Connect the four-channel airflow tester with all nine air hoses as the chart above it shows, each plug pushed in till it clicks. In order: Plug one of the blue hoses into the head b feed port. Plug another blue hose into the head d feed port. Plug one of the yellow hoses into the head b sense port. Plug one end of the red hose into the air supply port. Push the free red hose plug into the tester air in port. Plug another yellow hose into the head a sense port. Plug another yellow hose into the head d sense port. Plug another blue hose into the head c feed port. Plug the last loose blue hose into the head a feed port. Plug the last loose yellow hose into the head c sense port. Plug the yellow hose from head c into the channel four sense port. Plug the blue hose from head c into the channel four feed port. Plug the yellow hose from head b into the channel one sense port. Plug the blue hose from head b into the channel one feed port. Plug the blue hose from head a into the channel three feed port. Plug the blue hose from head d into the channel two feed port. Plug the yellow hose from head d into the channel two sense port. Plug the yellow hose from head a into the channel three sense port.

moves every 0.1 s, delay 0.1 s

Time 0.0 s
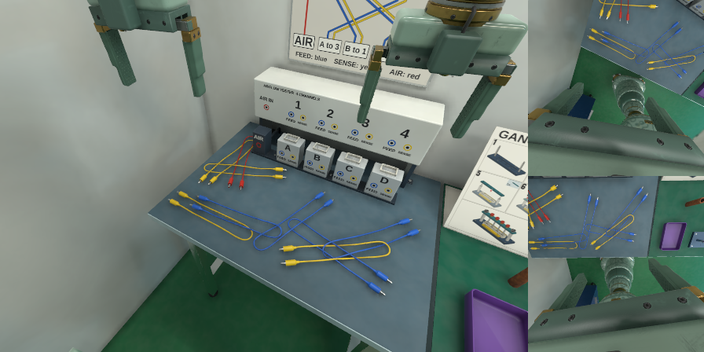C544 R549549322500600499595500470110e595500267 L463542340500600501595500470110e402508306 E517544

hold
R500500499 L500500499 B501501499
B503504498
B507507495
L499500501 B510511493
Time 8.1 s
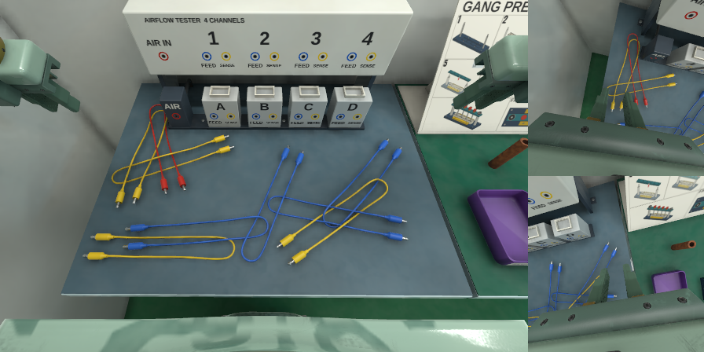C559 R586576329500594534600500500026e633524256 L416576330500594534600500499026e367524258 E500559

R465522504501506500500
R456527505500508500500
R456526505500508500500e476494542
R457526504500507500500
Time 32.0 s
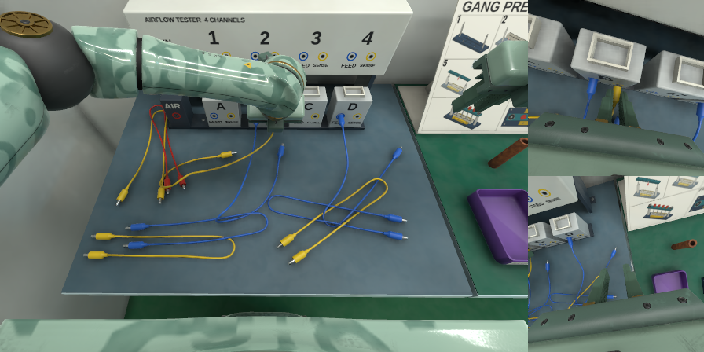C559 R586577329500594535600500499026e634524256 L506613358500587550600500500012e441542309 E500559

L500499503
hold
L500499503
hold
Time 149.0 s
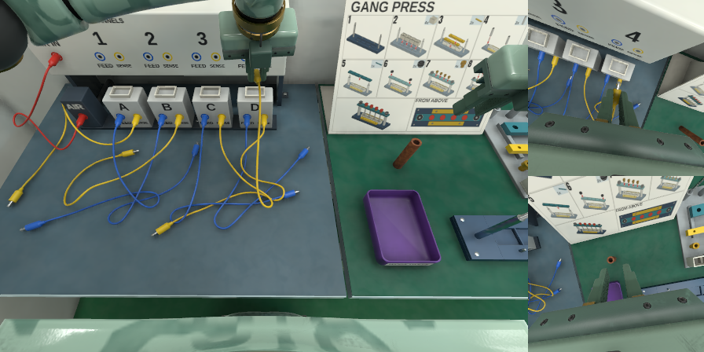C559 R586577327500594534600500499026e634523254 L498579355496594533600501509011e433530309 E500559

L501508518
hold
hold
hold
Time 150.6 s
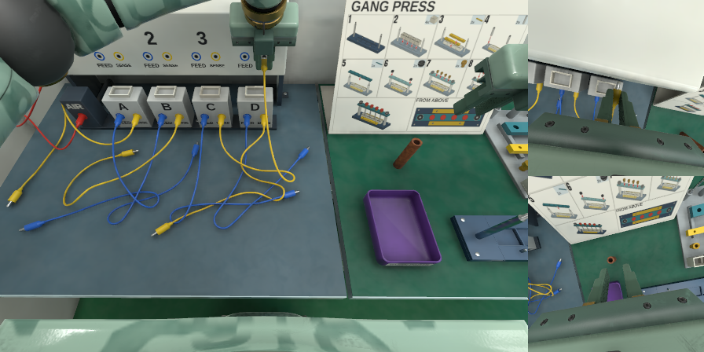C559 R586577327500594534600500499026e634523254 L500583368500595532600500499011e441534309 E500559

L500500508
L500500510
L500500510
L500500509
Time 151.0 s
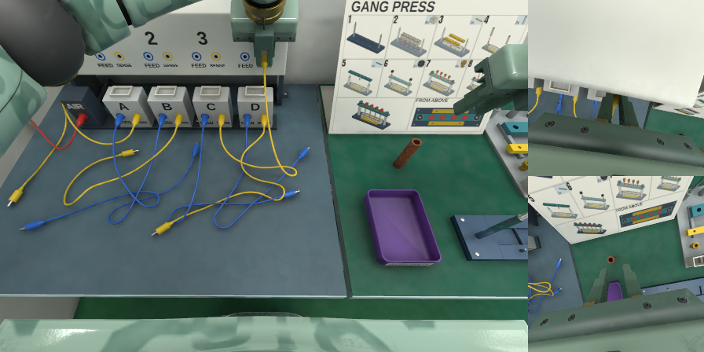C559 R586577327500594534600500499026e634523255 L501583371500595531600500499011e444534309 E500559

L500500509
L500500505
L500500502502500500500
L500500500
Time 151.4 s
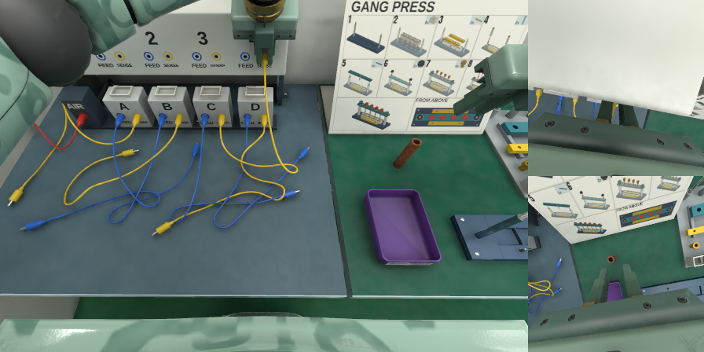C559 R586577327500594534600500499026e634523255 L501583373500595531600500499011e445534309 E500559

L500500499
hold
hold
R482505496500508500500 L500499500500500500514
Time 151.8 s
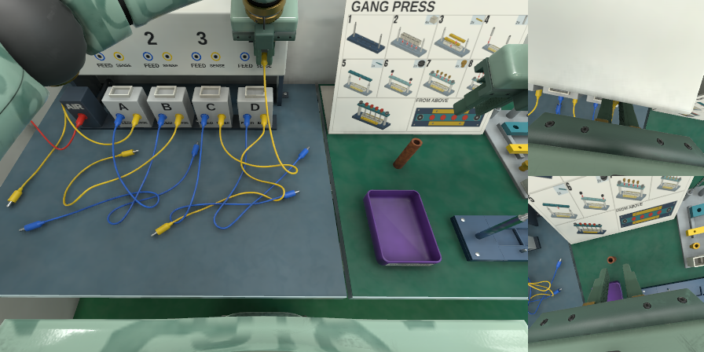C559 R586577327500594534600500499026e634523254 L500583372500594533600500500011e444534309 E500559

R464511493500515500500 L500497498
R457513492500517500500 L499488491
R456512491500518500500 L499478482
R456512490500518501500 L500477467
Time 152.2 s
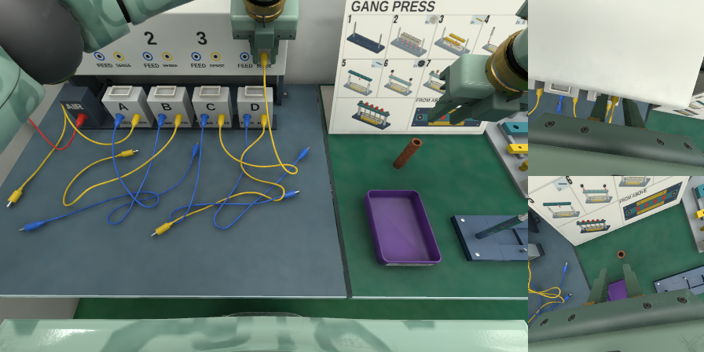C559 R574581325507594533598500482026e629519264 L500581371500594533600500499025e443532309 E500559

R457513490500518501500 L498483455
R457513490500518501500 L487490451e466495497
R457513491500518501500 L475495456
R457513491500518500500 L463499467
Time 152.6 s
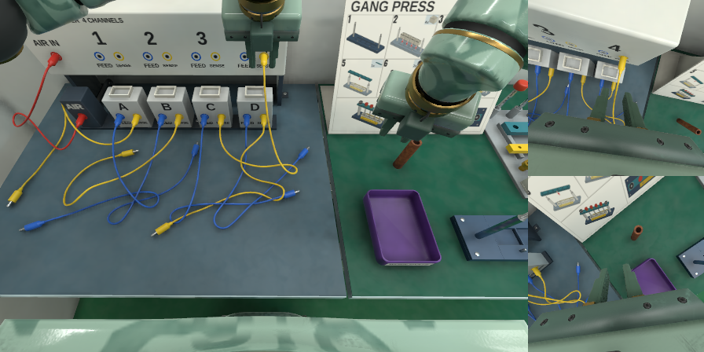C559 R556587321515594530590500455026e614516284 L498573354500594534600500499025e431527308 E500559

R457513490500518500500 L453500477
R457513490500518501500 L448501484499500500500
R458513490500518501500 L447502487
R458514490500518500500 L447502488e451507476
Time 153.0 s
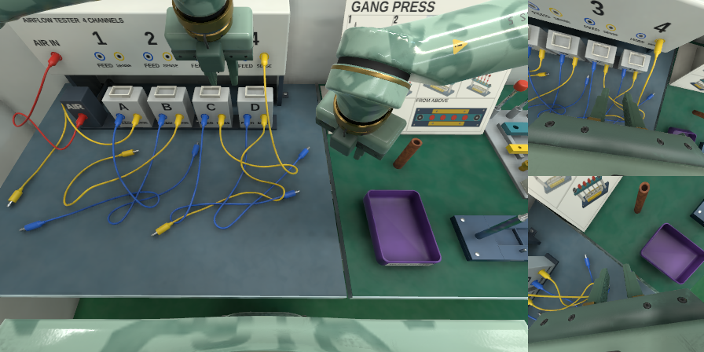C559 R535593317524594524572500430026e588520302 L477573342500594534600500499025e405528301 E500559

R459516490500518500500 L447502488
R463523491501517501500 L447502488
R470530492501517501500 L447501488
R482538495500518501500 L447501488
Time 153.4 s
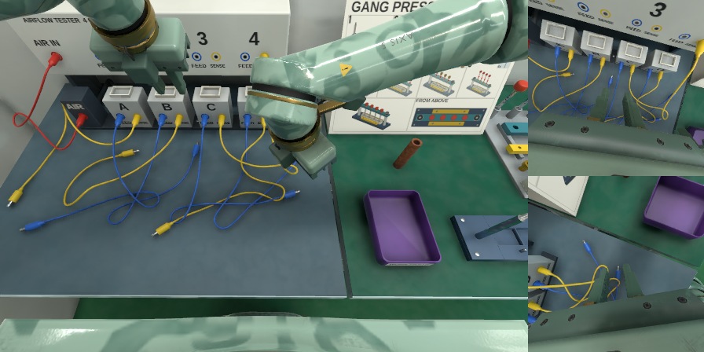C559 R520600314529594518553500415026e573526307 L457574338501594533600500499025e391530292 E500559

R493540497500517500500 L447502488
R499526499500510500500 L447502488500499500500
R501509499 L447502488
L448501488500500501500
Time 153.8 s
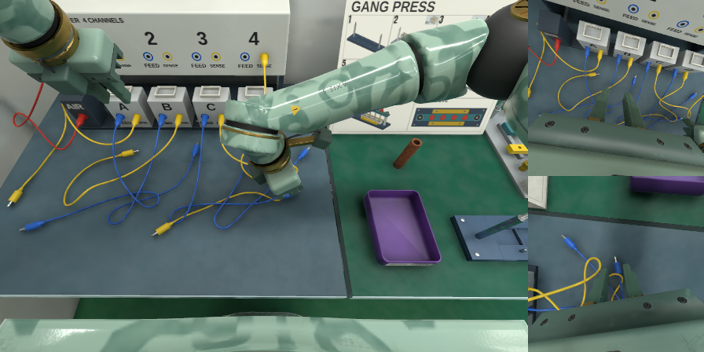C559 R515615312533594511532499405026e564538308 L434575333501594533600499500025e374531274 E500559

L451501489
L470501493
hold
L500499500
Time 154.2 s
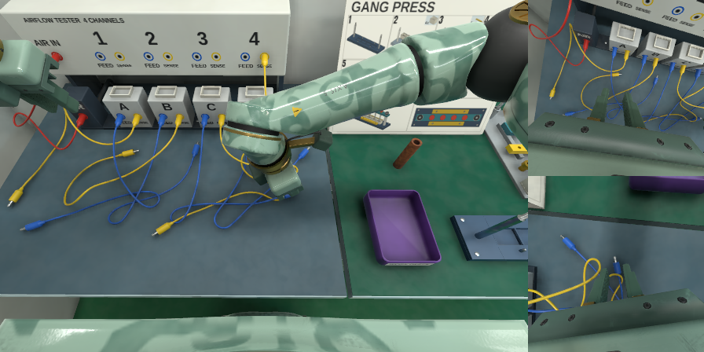C559 R515615312533594511532500405026e565539309 L415576329501594534600499499025e366533258 E500559

hold
hold
R506500502500500500494
R512501504
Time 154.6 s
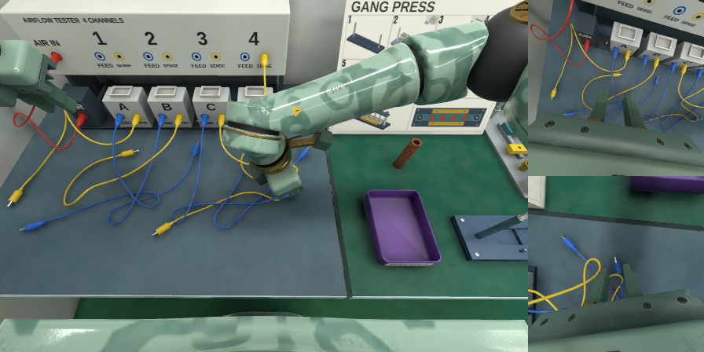C559 R515615312533594511533500405026e565539308 L415576329500594533600500500025e366533258 E500559

R512505503 L501500500501500500500
R507510501
R503514500
R501515500
